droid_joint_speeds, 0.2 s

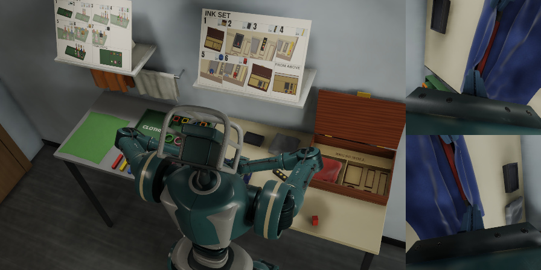R joints 73 9 -110 109 29 -83 27, 402 36 32, 59 8 -81, 81 -8 58, 2. L joints 65 54 -105 129 18 -67 6, 405 172 36, 58 -9 -81, -81 -4 -58, 2. Torso joints 430. Base. Camera -568 -419 1512, 56 36 -75, 39 -91 -15

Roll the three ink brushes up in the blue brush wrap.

[0.10, 0.07, 0.16, -0.05, 0.35, 0.13, -0.23, 1.00, 0.22, -0.02, 0.03, -0.06, 0.49, 0.04, -0.19, 1.00, 0.000, 0.000, 0.000, 0.00]
